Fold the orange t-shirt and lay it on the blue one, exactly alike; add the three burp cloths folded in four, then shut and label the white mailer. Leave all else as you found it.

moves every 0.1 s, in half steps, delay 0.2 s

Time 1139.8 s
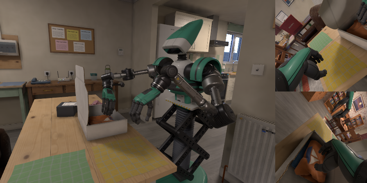C512 R456577458479597488546499411038t515514625i521567626m504567626r487567622l473572610e477532564 L502560395500600500594500534034t515478625i521429626m504429626r488428622l472426609e593560412

Rt500506499i500496499m500497499
Rt501515495i500491497m500495498
Rt500501500i500499500m500499500
Rt501509498i500497499m500498499
Rt501513496i500495498m500497499
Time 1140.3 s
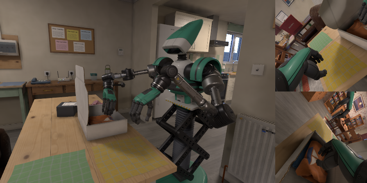C512 R457577459479597488546499411015t515531624i521560625m504561625r487563622l473565610e477532565 L502560395500600500594500534034t515478625i521429626m504429626r488428622l472426609e593560412

Rt500498501i500503501m500502501
Rm500503501
R500500500
R500508500
R502518501
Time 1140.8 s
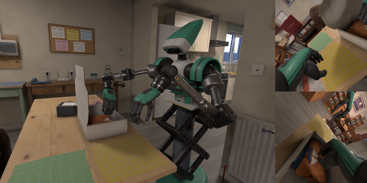C512 R457577459479597488546499411009t516536623i521559625m504561625r487563622l473565610e477532565 L502560395500600500594500534034t515478625i521429626m504429626r488428622l472426609e593560412

R504524500
R504524500
R503526499497500501500
R503528499
R503524499e500504500
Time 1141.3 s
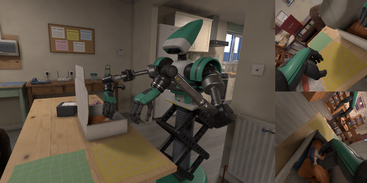C512 R458582459479597488547499411015t515532624i521561626m504562625r487563622l473565610e478534565 L502560395500600500594500534034t515478625i521429626m504429626r488428622l472426609e593560412

R503518499
R502510501
hold
hold
Rt500497500i500503500m500503500r500503500l500502500
